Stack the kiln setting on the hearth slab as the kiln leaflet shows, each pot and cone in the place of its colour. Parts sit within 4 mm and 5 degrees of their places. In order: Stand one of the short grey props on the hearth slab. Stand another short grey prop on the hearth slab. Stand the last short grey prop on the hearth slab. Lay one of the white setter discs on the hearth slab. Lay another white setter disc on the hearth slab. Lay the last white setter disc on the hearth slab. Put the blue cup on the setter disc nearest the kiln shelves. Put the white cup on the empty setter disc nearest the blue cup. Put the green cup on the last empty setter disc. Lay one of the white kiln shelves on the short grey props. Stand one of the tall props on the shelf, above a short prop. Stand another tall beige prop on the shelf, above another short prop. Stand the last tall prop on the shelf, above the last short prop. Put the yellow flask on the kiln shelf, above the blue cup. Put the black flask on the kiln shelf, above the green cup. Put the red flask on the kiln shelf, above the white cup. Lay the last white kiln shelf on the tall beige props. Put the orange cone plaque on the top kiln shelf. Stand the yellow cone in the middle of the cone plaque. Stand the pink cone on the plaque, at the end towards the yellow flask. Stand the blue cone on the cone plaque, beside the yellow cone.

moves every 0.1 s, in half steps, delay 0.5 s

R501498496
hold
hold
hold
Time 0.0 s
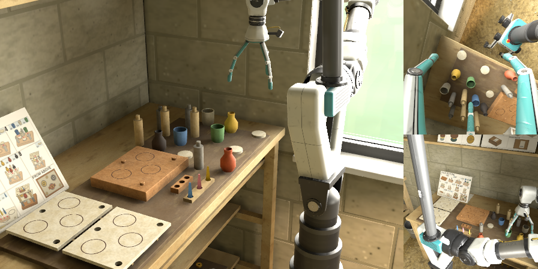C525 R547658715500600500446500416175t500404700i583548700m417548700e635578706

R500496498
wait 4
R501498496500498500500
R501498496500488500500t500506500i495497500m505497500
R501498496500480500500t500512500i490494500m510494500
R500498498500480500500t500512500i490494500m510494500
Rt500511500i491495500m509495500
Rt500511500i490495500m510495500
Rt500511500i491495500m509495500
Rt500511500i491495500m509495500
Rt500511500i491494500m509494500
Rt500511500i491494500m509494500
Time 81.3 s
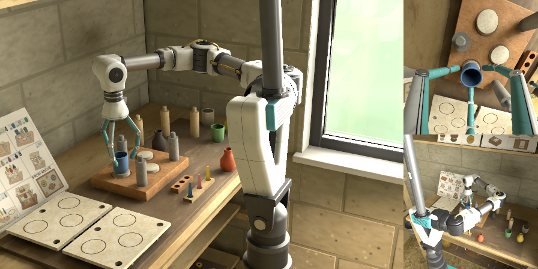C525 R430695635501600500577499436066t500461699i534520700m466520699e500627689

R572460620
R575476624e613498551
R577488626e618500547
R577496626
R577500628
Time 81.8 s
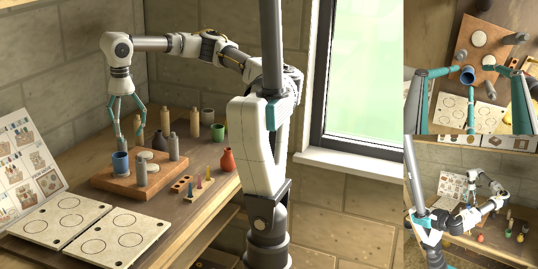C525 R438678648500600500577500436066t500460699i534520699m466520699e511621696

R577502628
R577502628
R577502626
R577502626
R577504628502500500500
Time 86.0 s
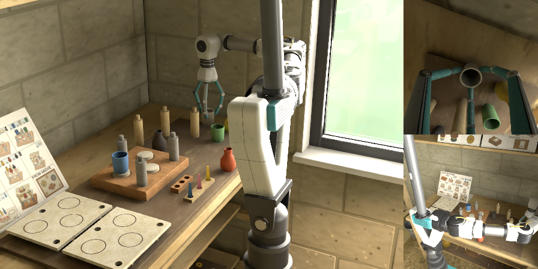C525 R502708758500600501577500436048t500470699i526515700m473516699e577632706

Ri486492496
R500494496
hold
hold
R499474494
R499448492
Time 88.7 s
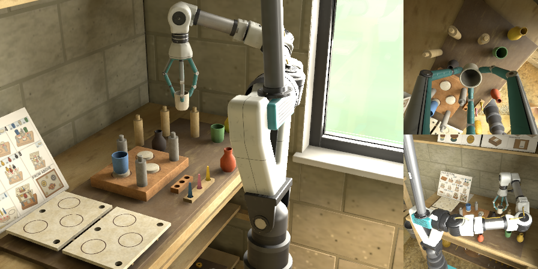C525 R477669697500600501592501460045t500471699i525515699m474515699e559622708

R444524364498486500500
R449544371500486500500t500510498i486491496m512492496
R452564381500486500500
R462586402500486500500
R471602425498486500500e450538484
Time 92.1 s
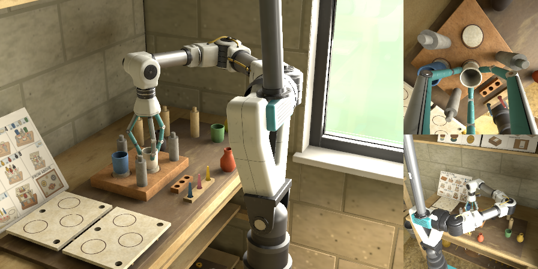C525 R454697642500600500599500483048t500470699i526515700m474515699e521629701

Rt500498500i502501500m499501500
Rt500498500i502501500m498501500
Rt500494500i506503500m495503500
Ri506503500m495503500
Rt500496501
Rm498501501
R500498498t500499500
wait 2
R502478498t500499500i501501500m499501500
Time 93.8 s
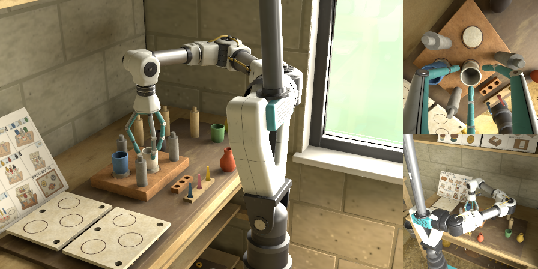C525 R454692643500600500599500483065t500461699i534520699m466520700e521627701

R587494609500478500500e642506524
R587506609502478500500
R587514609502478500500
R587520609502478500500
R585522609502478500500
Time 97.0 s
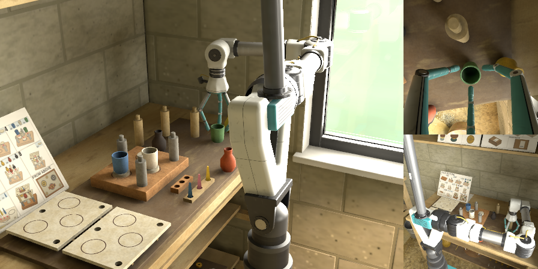C525 R512707716500600500594500535065t500462699i534519699m467520700e599630699

Rt500504500i496497500m505497500
Rt500499500i496497500m501499500
Rt500501499i498499499m502498499
Rt500506499i493496498m508495498
Rt500512498i489494497m513492496
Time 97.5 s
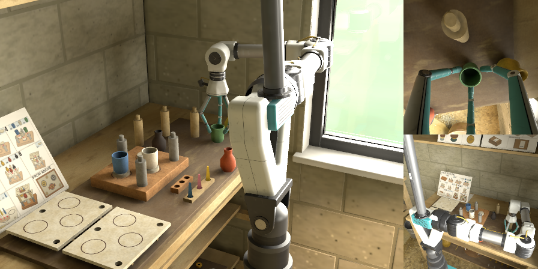C525 R512708716500600500594500535049t500468699i527516700m474515700e599630699

R495488493t500512497i486492496m515491495
R486474485500496500500
R466458470500488500500
R442450450500478500500t500510498
R418450433500470500500
R402456423500466500500e411496534
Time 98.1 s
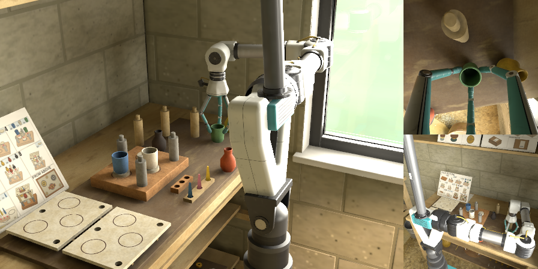C525 R512708716500600500594500535046t500470699i525514699m476515700e599630699

R396462416500464500500e399496532
R391466412500462500500
R391470410500462500500
R391474412500462500500
R391476412500462500500
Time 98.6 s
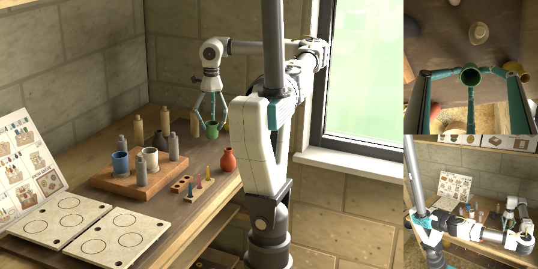C525 R502701709500600500589500546045t500470699i525514699m476515699e589630703

R391478410500462500500i486493496m513490496
R391480410500462500500
R389482410500462502500
R391484410498462502500
R395488414498462502500e379494478
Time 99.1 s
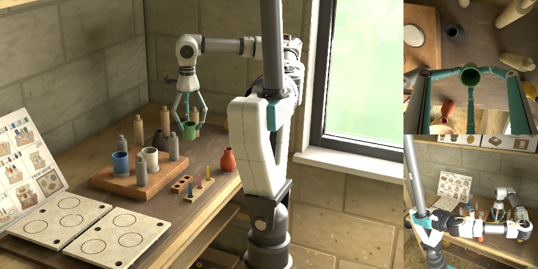C525 R481695693501600500574499567045t500470699i525514699m476515699e565629708

R408494422500468502500e392494474
R426502438500474502500e417496477
R451506457500484502500
R475506477
hold
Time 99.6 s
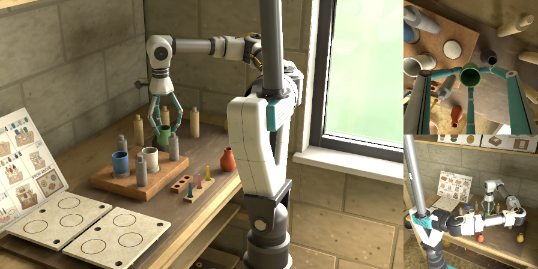C525 R459692676501600500555500584045t500470699i524514699m476514699e538628706

hold
hold
hold
hold
hold
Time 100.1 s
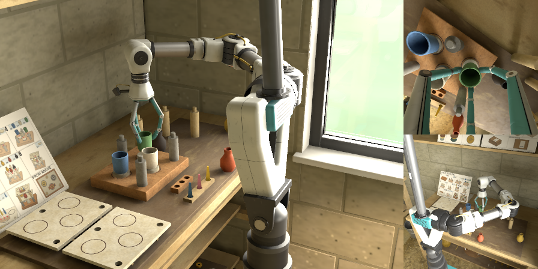C525 R447693666500600500542500591045t500470699i524514699m476514699e527627703

R502506496502500500500
R502516496
R502522496
R502520498502500502500
R502514498i488492497
R502506498
hold
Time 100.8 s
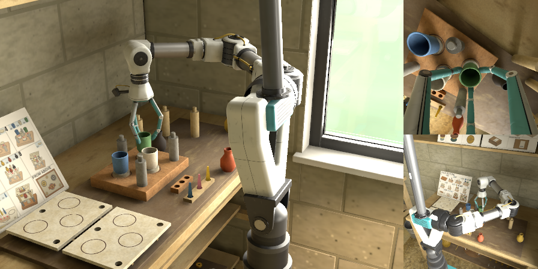C525 R447694666500600500542500591045t500470699i524514699m476514699e527628703

hold
Rt500508498i490495497m510492497
Rt500503499i497498499m503497499
Rt500499500i501500500m499500500
Rt500499500i501501500m499501500
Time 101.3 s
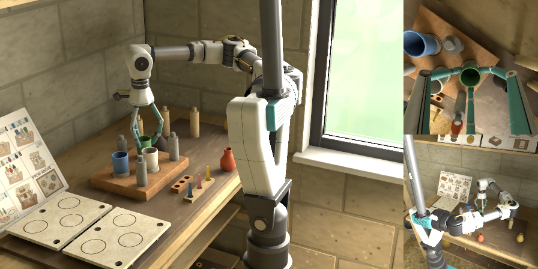C525 R447697666499600501542499591047t500468699i525514699m475515699e527629703

Rt500498500i502501500m499501500
Rt500498500i502501500m498501500
Rt500494500i506503500m494503500
Ri506504500m493504500
Rt500497501m495503500
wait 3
R502476498
R501452494
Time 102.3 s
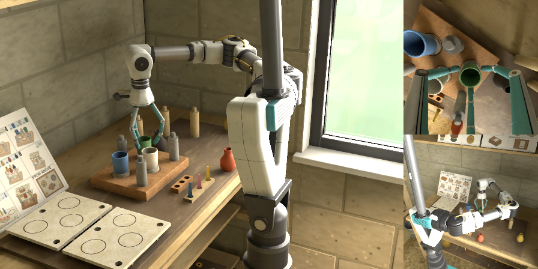C525 R447697666499600501542499591063t500462699i532519699m467519699e527629703

R499420478
R497402456
R493404422498500500500
R493422392
R491448370
R492468358498502500500e425480462
R491486352496502500500e423486459
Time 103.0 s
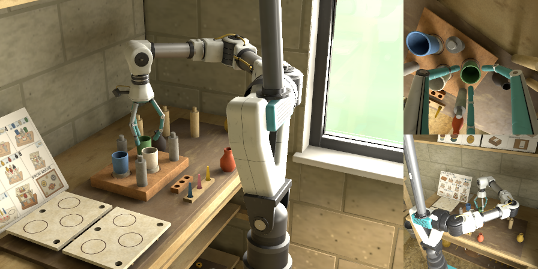C525 R447690665499600501542499591063t500462700i533519699m467519699e526625703

R493498350e422490455
R493506352496502500500
R491510352
R491512350496502502500
R491514350
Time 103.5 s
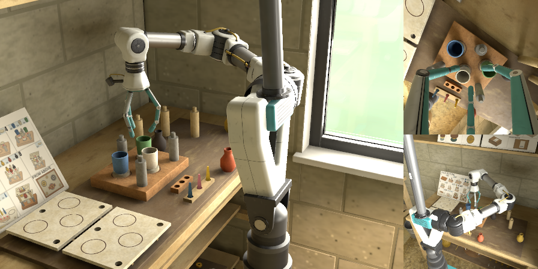C525 R445677643499600500542500591063t500462700i533519699m467519699e512620696

R493514352496502502500
R493514352
R491514352494502501500
R491514352
R491516352
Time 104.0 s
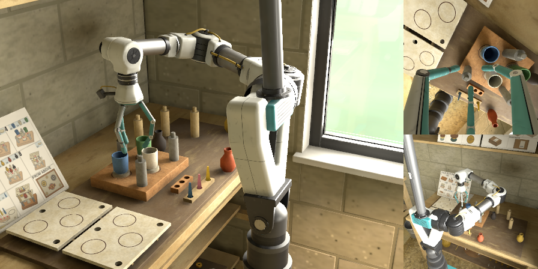C525 R443679614498600498544502590063t500462700i533519699m467519699e494619684

R493520352496500502500
R493528354496500502500
R493536356496502502500
R492552362496502502500
R493568372496502502500
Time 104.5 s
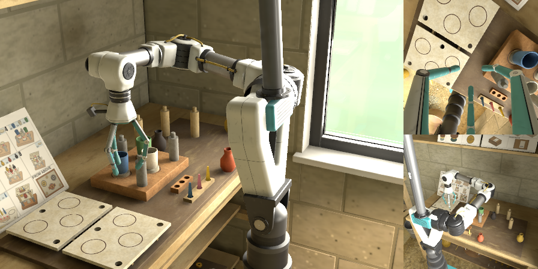C525 R441682585498600496545505589063t500462700i533519699m467519699e478620665

R493586392
R496598416496500502500
R497594444496500502500
R500580468
R502550484
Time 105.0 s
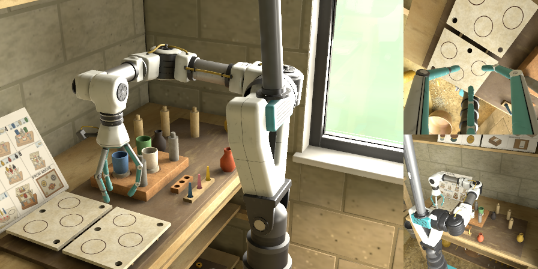C525 R439689557497600494545506589063t500462700i533519699m467519699e467623643

hold
R502508496
hold
hold
hold
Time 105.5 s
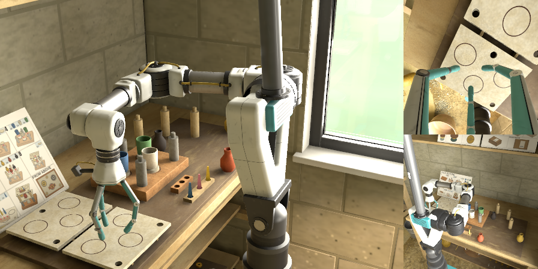C525 R438707543497600492545508589063t500462700i533519699m467519699e464633634

hold
hold
R502498500
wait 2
Rt500495501i505502501m496502501
Rt500473501i523513501m477513501
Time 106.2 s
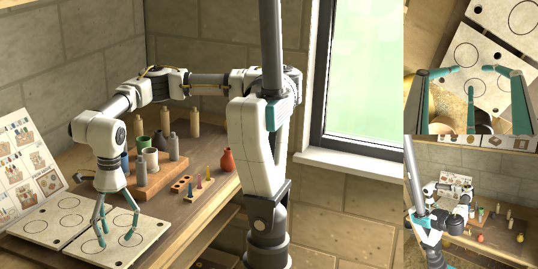C525 R438709543496600492545509589063t500462700i533519699m467519699e464633634

Rt500445496i549528495m451528495
Rt500431486i560535486m439535486
Rt500448484i550529482m450529482
Rt500470487
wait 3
R498516498t500502501i498499501m502499501
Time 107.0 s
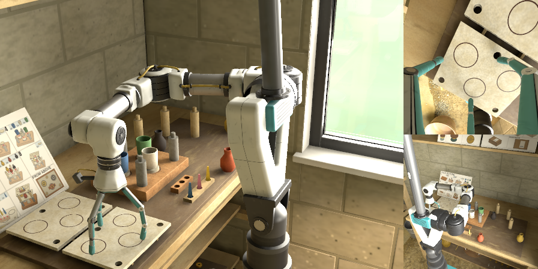C525 R438709543496600492545509589175t500394692i590552692m410552692e464633634

R496532498500502502500t500506503i493496504m507496504
R496542498t500501501i499499501m501499501
R498540498t500504502i495497503m505497503
R500532498t500499499i502501498m498501498
R500528498
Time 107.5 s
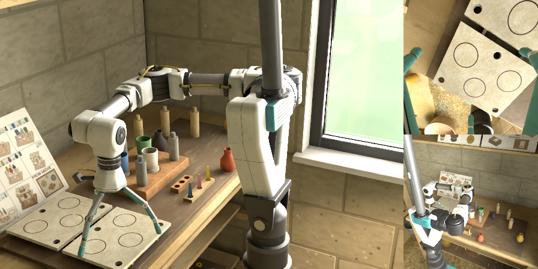C525 R438709543496600492545509589175t500376683i607562683m393562683e464633634

R500524498i503502498
R502522498i501501499
R502516498
hold
hold
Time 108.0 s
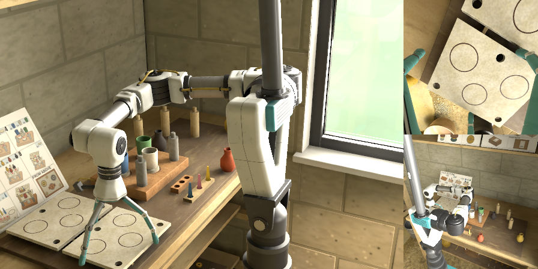C525 R437717543495600492546509588175t500379684i604560684m396560684e464637634

hold
hold
R500498500t500502501i498499502m502499502
Rt500508504i489494506m511494506
R498498500t500516507i479488510m521488510
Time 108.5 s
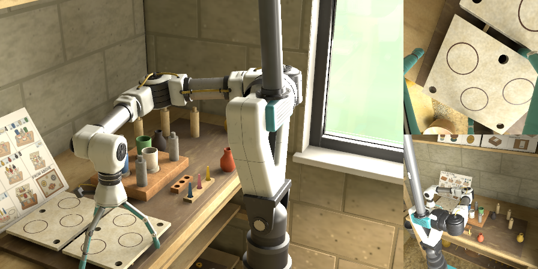C525 R437720543495600492546509588175t500378684i605561683m395561683e464639634

Rt500520508i472484512m527484511
Ri475486511m525487510
Rt500514504i467483512m533484512
Rt500510503i465484512m535485512
Rt500509503i464485512m535485512
Rm536485512
hold
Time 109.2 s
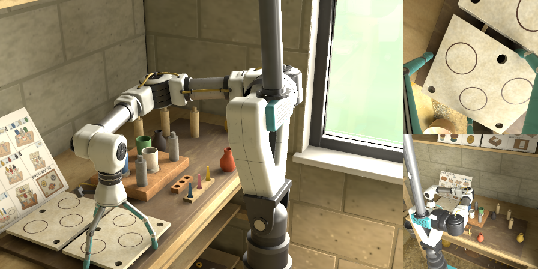C525 R437720543495600492546509588175t500400693i601554686m400553686e464639634

R499500492
R497498488m536486512
R494498487
R494498485
R494496483
R494496483
R494496485i464486512
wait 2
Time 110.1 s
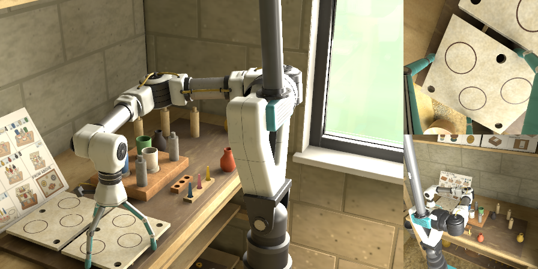C525 R437720543495600492546510588175t500402694i600553687m400552687e464639633

Rm536487512
hold
hold
R502492496i463487512m537487512
R502488496
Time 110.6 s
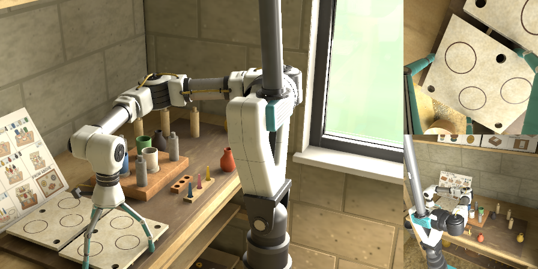C525 R436720541495600492546510588175t500402694i600553687m400552687e464639632

R500484496m536488512
R500482496
R502478498i463488512
R502476498
R502474498
R502468498
Rm537489512
Ri463489512
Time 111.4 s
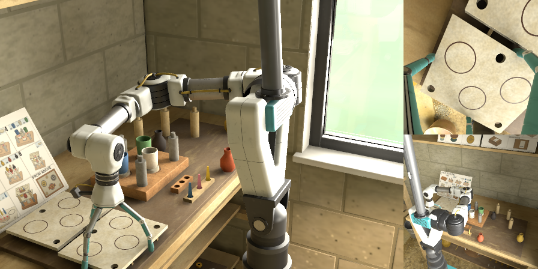C525 R435718540495600491546510588175t500402694i600552687m400551687e464638632

hold
R502492500
hold
hold
hold
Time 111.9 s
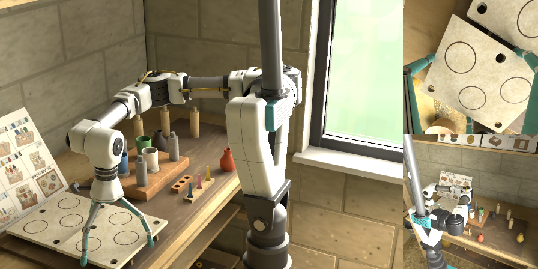C525 R435715540495599491546510588175t500402694i600552687m400551687e464636632

R502476500m537490512
R502458502
R503432510
R504416520
R507402541i462490512
R507396562
R510402583
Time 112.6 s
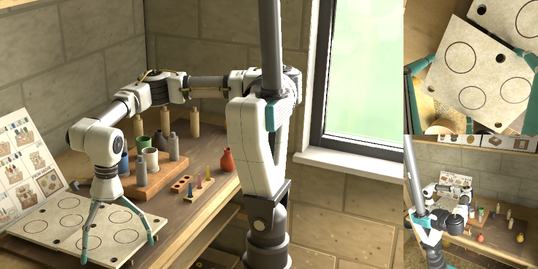C525 R435712540495599491546510588175t500402694i600552687m400552687e464635632

R510412600
R509428612
R510440620504500498500
R511454626t500508502
R513462627
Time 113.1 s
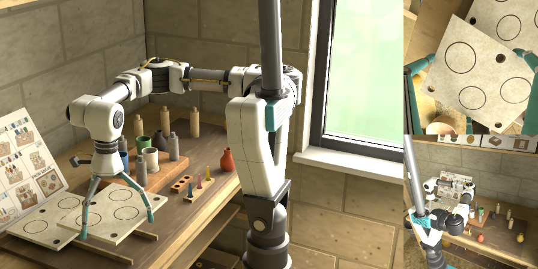C525 R436696549495599491546510588175t500402694i600552687m400552687e466626640

R513472629e564492601
R511476630e570496601
R511478630e576496598
R511478628e579498593
R511480628504500500500e580498585
